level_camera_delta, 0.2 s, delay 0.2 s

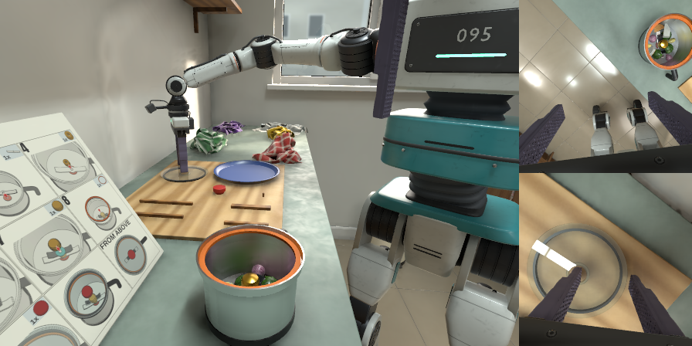R -257 303 926, 0 100 0, -35 0 94, 73. L 185 33 265, 0 100 0, -75 0 66, 128. Base. Camera 334, 0 33 94, 100 -1 0

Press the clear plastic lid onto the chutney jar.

R500488500501500499500 L500500500 B500500500
